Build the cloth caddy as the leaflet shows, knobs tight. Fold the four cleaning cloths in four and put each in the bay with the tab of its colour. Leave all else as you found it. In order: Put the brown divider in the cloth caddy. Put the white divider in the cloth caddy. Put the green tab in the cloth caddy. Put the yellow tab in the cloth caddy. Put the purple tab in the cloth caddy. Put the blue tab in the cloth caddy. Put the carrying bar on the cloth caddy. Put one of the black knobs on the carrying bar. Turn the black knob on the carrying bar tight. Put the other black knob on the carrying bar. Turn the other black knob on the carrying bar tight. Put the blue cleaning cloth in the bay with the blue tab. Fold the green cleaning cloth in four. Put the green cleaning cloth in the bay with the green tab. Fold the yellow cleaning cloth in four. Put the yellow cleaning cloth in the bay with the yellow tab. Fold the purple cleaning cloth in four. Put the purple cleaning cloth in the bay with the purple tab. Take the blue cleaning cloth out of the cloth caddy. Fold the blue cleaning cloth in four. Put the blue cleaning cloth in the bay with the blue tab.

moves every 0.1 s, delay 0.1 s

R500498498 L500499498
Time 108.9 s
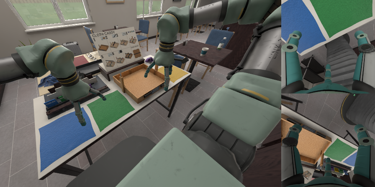C545 R525576355500600500425500434142t500418647i571541647m429541647e587500324 L437589316500600500575500566142t500582647i571459647m429459647e394529260 E460545

B501499496
B504498487
B507495473
B511493459
R501500501 B514490447
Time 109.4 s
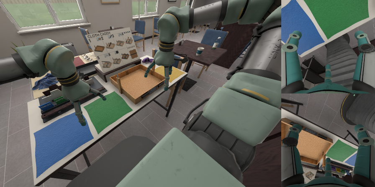C545 R529575356500600500423500437142t500418647i571541647m429541647e590500324 L440589320500600500577500563142t500582647i571459647m429459647e396529266 E460545

B517489436
B519487428
B520486422
B521485419
B521484418
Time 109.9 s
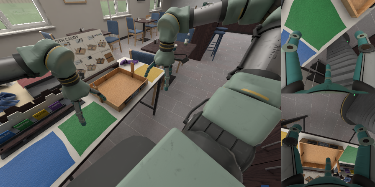C545 R534576355500600500420500440142t500418647i571541647m429541647e594500320 L443589323500600500580500560142t500582647i571459647m429459647e397529269 E460545

B521485420
B519486425
B517488432
B515489442
B513491453
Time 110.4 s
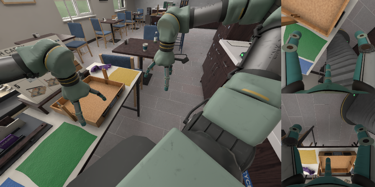C545 R532576354500600499422500437142t500418647i571541647m429541647e590500321 L442589319500600500578500563142t500582647i571459647m429459647e397529261 E460545

B509494465
B505497479
hold
hold
hold
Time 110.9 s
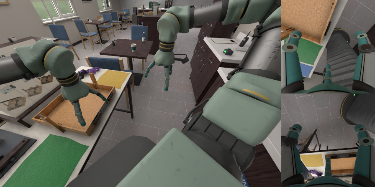C546 R524576353500600500425500434142t500418647i571541647m429541647e586501322 L436590314500600500575500566142t500582647i571459647m429459647e393529257 E460545

hold
hold
hold
B501500495
B504501485
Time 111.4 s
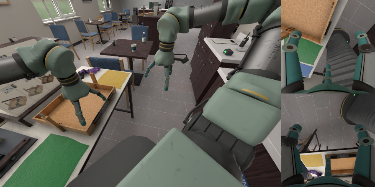C545 R525578355500600500423500436142t500418647i571541647m429541647e586503322 L436592319500600500577500564142t500582647i571459647m429459647e392531263 E460545

B508503471
B512504457
B515505445
B518506435
B520506428
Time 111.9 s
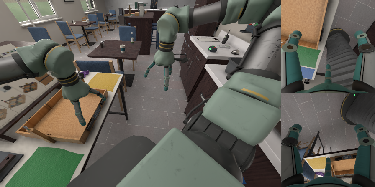C545 R528576354500600500422500438142t500418647i571541647m429541647e588501320 L438590319500600500578500562142t500582647i571459647m429459647e394530265 E460545

B521506422
B522506419
B522507417
L500498498 B521507419
B520506424
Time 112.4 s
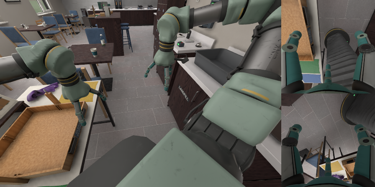C546 R529577355500600500422500438142t500418647i571541647m429541647e587502323 L439591320500600500578500562142t500582647i571459647m429459647e394530262 E460545

B519505431
B517505440
B513505450
R500498498 B510504462
B506502476
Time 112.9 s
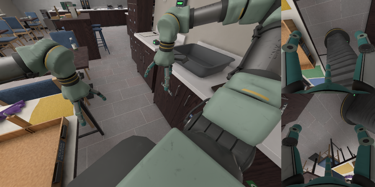C545 R527577354500600499423500437142t500418647i571541647m429541647e587501322 L437590318500600500577500563142t500582647i571459647m429459647e393529261 E460545

B503501489
hold
hold
hold
hold
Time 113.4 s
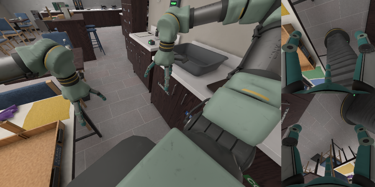C545 R529574355500600500424500435142t500418647i571541647m429541647e590499324 L440588317500600500576500565142t500582647i571459647m429459647e397527261 E460545

E501500
E513499
E535498
E565497
E596495
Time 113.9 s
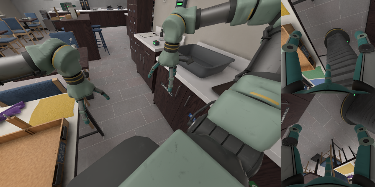C545 R534575353500600500422500438142t500418647i571541647m429541647e594499320 L444588319500600500578500562142t500582647i571459647m429459647e399528265 E463545

E625494
E648493
E664492
E673492
E673491
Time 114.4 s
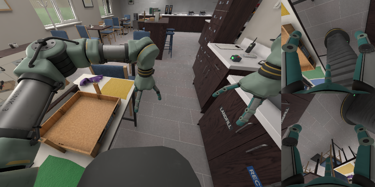C544 R598577313500600500400500494142t500418647i571541647m429541647e627501251 L505590337500600500600500505142t500582647i571459647m429459647e436530318 E507543

E666492
E650492
E628494
E600495
E567497
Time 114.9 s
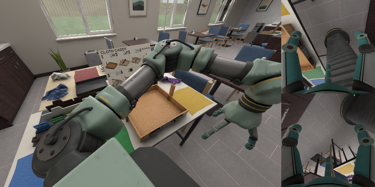C541 R628575215500600500429500570142t500418647i571541647m429541647e602500152 L583589300500600500571500430142t500582647i571459647m429459647e524528339 E551540

hold
hold
hold
hold
hold
hold
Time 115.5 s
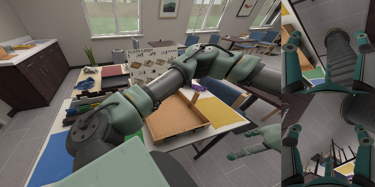C540 R617577183500600500447500585142t500418647i571541647m429541647e577502127 L593591276500600500553500415142t500582647i571459647m429459647e544530327 E558540

hold
L495497507500498500500
L492495514500495500500
L488492524500489500500
L484489532500485500500
L481487539500481500500
L479486544500478500500
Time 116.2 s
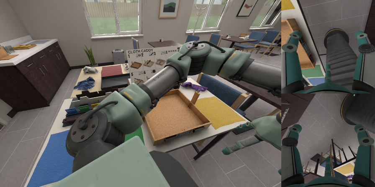C540 R617577183500600500447500585142t500418647i571541647m429541647e577502127 L590589283500600500562500421142t500582647i571459647m429459647e541530332 E558540

L478485547500477500500
L477484549500476500500
L476484550500476500500
L476484550500476500500
L476485550500476500500
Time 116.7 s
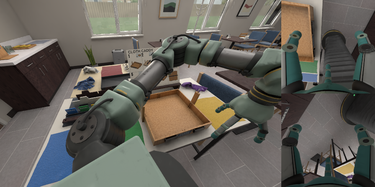C540 R617577183500600500447500585142t500418647i571541647m429541647e577502127 L583584301500600500582500443142t500582647i571459647m429459647e528527343 E558540

L475486549500476500500
L473488547501476500500
L470491545501476500500
L467493542501476500500
L465496540500476500500
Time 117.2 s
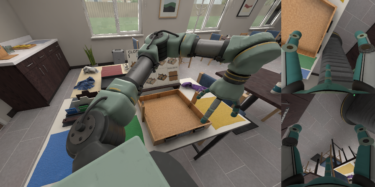C539 R618578184500600500447500585142t500418647i571541647m429541647e578503128 L573580321501600500597500475142t500582647i571459647m429459647e511526355 E558540

L464498538500476500500
L463499537500476500500
L463499537500476500500
L462498537500476501500
L463499537500476501500
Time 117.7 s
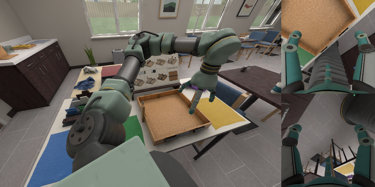C539 R618578184500600500447500585142t500418647i571541647m429541647e578503128 L561579334501600500600499503142t500582647i571459647m429459647e497528361 E558540

L463499536500476500500
L463499536500476500500
L464499535500476500500
L465499533500477500500
L468499531500479500500
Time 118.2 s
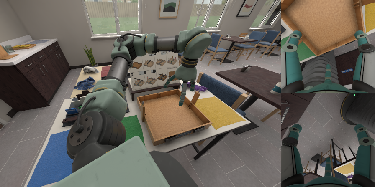C539 R618578184500600500447500585142t500418647i571541647m429541647e578503128 L546579349500600500593500537142t500582647i571459647m429459647e478532366 E558540

L473499526500483500500
L479499521501487501500
L486499513501492501500
hold
L496499502500498500500
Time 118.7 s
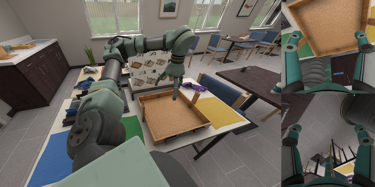C539 R618578184500600500447500585142t500418647i571541647m429541647e579503128 L539580357500600500586500552142t500582647i571459647m429459647e470533366 E558540

hold
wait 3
L499498499
hold
L499497499
hold
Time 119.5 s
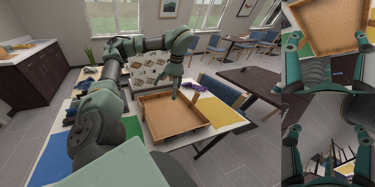C539 R618578184500600500447500585142t500418647i571541647m429541647e578503128 L538579357500600500585500552142t500582647i571459647m429459647e469533366 E558540

hold
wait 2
L494499500500498500500
L489499502500495500500
L480499504500490500500
L472499506500486500500
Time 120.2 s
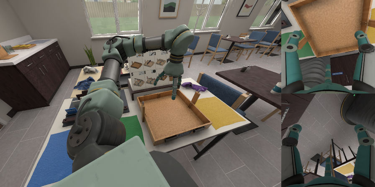C539 R618578184500600500447500585142t500418647i571541647m429541647e578503128 L537579357500600500584500554142t500582647i571459647m429459647e469534366 E558540

L464499508500482500500
L459499510500480500500
L457499511500478500500
L456499511500478500500
L456499511500477500500
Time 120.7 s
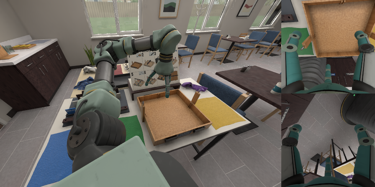C539 R618578184500600500447500585142t500418647i571541647m429541647e578503128 L525579360500600500571500571142t500582647i571459647m429459647e457537365 E558540

L456499511500477500500
L456499511500477501500
L456499511500477501500
L455499511500477501500
L456499511500478500500
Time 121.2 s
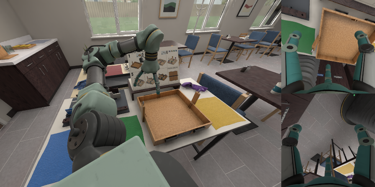C539 R618578184500600500447500585142t500418647i571541647m429541647e579503128 L507579366500600500544500590142t500582647i571459647m429459647e440545362 E558540

L458498510501479500500
L461498509500481500500
L469499507500484501500
L477499505500488500500
L486499502500492501500
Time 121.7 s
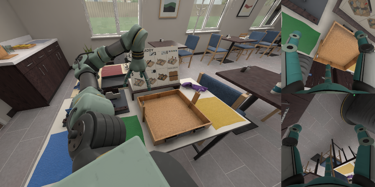C541 R621573183500600500447500584142t500418647i571541647m429541647e582498127 L495574368500600500519500598142t500582647i571459647m429459647e432547356 E558540

hold
hold
hold
hold
hold
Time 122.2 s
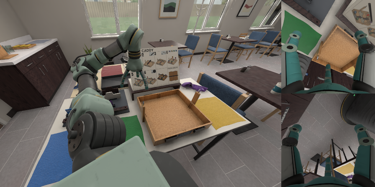C539 R618578184500600500447500585142t500418647i571541647m429541647e579503128 L490579370500600500514500599142t500582647i571459647m429459647e429553358 E558540

L493499500500499500500t500499500i499500500m501500500
L488499500i499501500
L484500501500498499500t500494502i493504503m507504503
L483499500500497500500t500499500i499501500m501501500
L484499500500497500500t500494502i492505503m508505503
L484499500500497500500t500490503i486508504m514508504
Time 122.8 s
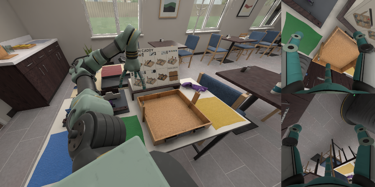C539 R618578184500600500447500585142t500418647i571541647m429541647e579503128 L486580370500600500512500599140t500579647i567461648m433461648e426555356 E558540

L485499500500497500500t500502499i503498499m497499499
L485498500i507496497m493496497
L482499501501497500500t500505498i508495497m492496497
L470499502501495500500t500496501i496502501m504502501
L457500503501492500500t500497500i498501499m502501499
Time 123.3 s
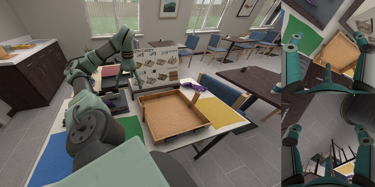C539 R618578184500600500447500585142t500418647i571541647m429541647e579503128 L481580371500600500509500600140t500579647i567461648m433461648e422555353 E558540

Re501500501 L447500503500490500500t500493501i494504502m506503502e460495468
L442500504500490500500t500501499i504498498m496498498e459490463
L441501504500490500500t500499500i498501500m502501500e459487460
L441500504500490501500t500491501i486508502m514508502e462487460
L441500504500489501500t500498499i499501499m501501499e465486459
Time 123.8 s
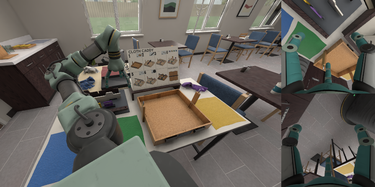C541 R621573183500600500447500584142t500418647i571541647m429541647e582498127 L465576371500600500498500600133t500574648i565463648m435463648e411549340 E558540

L441500504500489501500t500499499i501500498m499500498e469482459
L441501504500489500500t500498500i498501500m502501500e471481458
L442501504501490500500t500502499i503498498m497498498e476480461
L445500503501490500500t500496500i496502500m504502500
L450500503501491500500t500489501i486508501m514508501
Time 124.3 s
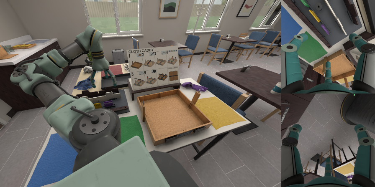C539 R619578185500600500447500585142t500418647i571541647m429541647e579502128 L439581375500600500483500599121t500570647i559466648m441466648e395546324 E558540

L460500502500493500500t500499500i501499500m499499500
L471500502500495500500t500503499i504498499m496498499
L483500501
L491499499
hold
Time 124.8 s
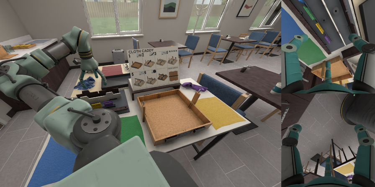C539 R619578185500600500447500585142t500418647i571541647m429541647e580503129 L427582376500600500475500597119t500568647i558467647m442467647e393544318 E558540

hold
hold
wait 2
L497501501t500492500i496502500m504502500
L494502504t500486500i490505500m510505500
L490505508500499500500i490505500m510505500
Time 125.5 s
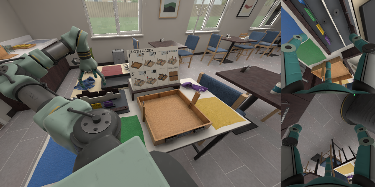C539 R619578185500600500447500585142t500418647i571541647m429541647e580503129 L426582376500600500475500597114t500564647i557467647m443467647e392544318 E558540

L487507511i490505500m510505500
L483509514i490506500m510506500
L481511515500499500500t500498500i490506500m510506500
L479512516t500495500i490506500m510506500
L478512517501499500500t500492500i490506500m510506500e502508506
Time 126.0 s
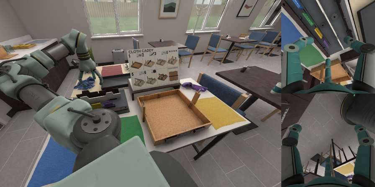C539 R619578185500600500447500585142t500418647i571541647m429541647e580503129 L421585381500600499474501597083t500553647i541476647m459476647e393545320 E558540

L478512518501499500500t500491500i489506500m510506500
L478512518t500489500i489506500m511506500
L478513518500498501500t500488500i489507500m511506500
L479513518t500488500i495503500m505503500
L481515518t500488500i495503500m505503500
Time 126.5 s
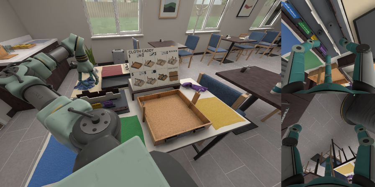C539 R619578185500600500447500585142t500418647i571541647m429541647e580503129 L413591388500600500472500596049t500537647i526485647m474485647e394547323 E558540

L483516518t500497499i494503498m505503498
L486518517t500489496i482510493m518511493
L487520517501500500500t500498499i497502499m503502499
L489521517t500489497i490506495m510506495
L490521517t500501502i509495503m492495503
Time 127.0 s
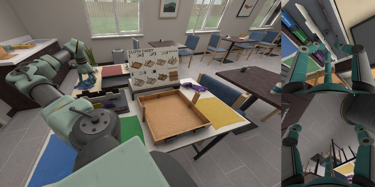C541 R621573183500600500447500585142t500418647i571541647m429541647e583498127 L409593393500600500471500596024t500526645i515491644m485491644e399545325 E558540

L491520516e509513515
L492518515
L493515512
L495511509
L497506505
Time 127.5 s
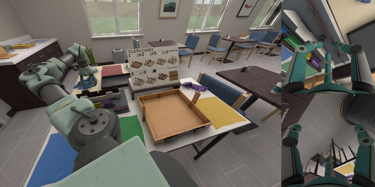C541 R621572183500600500447500585142t500418647i571541647m429541647e582498127 L406599398500600500471500596035t500526646i522487646m478487646e402548329 E558540

hold
hold
hold
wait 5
L500501498
L501505497
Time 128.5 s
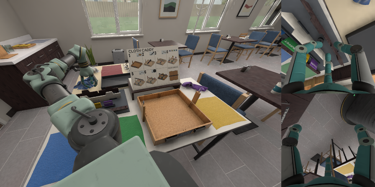C541 R621572183500600500447500584142t500418647i571541647m429541647e582498127 L405601400500600500471500596036t500526646i522487646m478487646e403548330 E558540

L501511497
L501515496
L501520496
L501522496
L501524496t500496499i495503499m504503499
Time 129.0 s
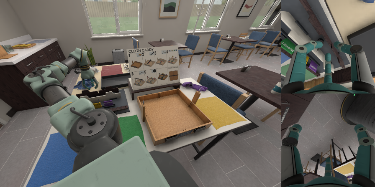C541 R621572183500600500447500585142t500418647i571541647m429541647e582498127 L406607399500600500471500596036t500526646i522487646m478487646e402551329 E558540

L500524496t500498500i498501500m502501500
L500523496t500494498i492505497m508505497
L500521497t500499501i500500501m500500501
L500518498t500496499i495503498m505503498e500512498
L500514498t500502501i503499501m497499501e501512501
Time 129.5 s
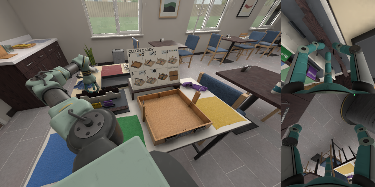C541 R621572183500600500447500585142t500418647i571541647m429541647e582498127 L406616398500600500471500596025t500521646i518490645m483490645e401556328 E558540

L500509499i502499501m498499501e501508501
Lt500502501e501505501
Lm498499501
hold
hold
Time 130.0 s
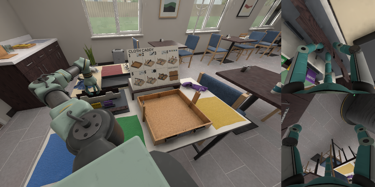C541 R621572183500600500447500585142t500418647i571541647m429541647e582498127 L406619399500600500471500596029t500523647i519489646m480489646e402558328 E558540

hold
Lt500495500i496502500m504502500
hold
Lt500495500i496502500m504502500
Lt500495500i496502500m504502500
Lt500495500i496502500m504502500
Lt500495500i496502500m504502500
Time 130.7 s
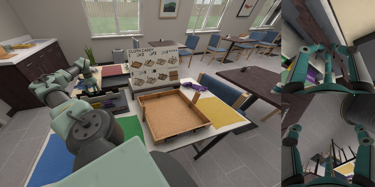C541 R621572183500600500447500584142t500418647i571541647m429541647e582498127 L406619399500600500471500596017t500516647i515492646m485491647e402558328 E558540

Lt500495500i496502500m504502500
Lt500495500i496503500m504503500
Lt500501500i500501500m505503500
Lt500501499m505504499
Lm506504499
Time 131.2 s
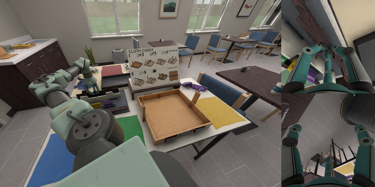C541 R621572183500600500447500585142t500418647i571541647m429541647e582498127 L406619399500600500471500596010t500512648i511493647m489493648e402558328 E558540

Lm506504499
Lt500494498i493504497m507505496
Lt500483491i480511487m518512485
Lt500474484i471517476m528518474
Lt500472482i471517474m529519471
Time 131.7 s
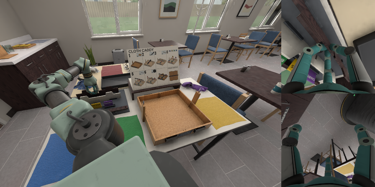C541 R621572183500600500447500585142t500418647i571541647m429541647e582498127 L406619399500600500471500596003t500513647i508495645m496496646e402558328 E558540

Lt500473482
hold
hold
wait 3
L500496498
L500495498
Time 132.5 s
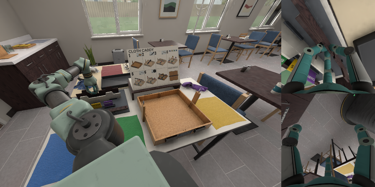C541 R621572183500600500447500585142t500418647i571541647m429541647e582498127 L406619399500600500471500596001t500511646i506495644m496495645e402558328 E558540

L500493498
L499491499
L499489499
L500488499
L500485499
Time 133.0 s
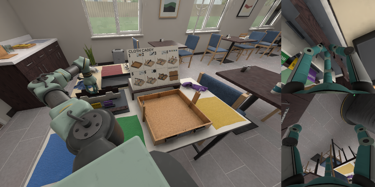C541 R621572183500600500447500585142t500418647i571541647m429541647e582498127 L406617398500600500471500596001t500511646i506495644m496495645e401557328 E558540

L501483498
L500479497
L500476497
L500473496
L500471496
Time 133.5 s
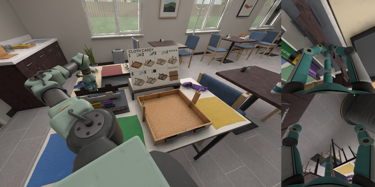C541 R621572183500600500447500585142t500418647i571541647m429541647e582498127 L406611398500600500471500596001t500511646i506495644m496495645e401553328 E558540

L501470496
L501470496
L501472496e500489500
L500474496
L500478497
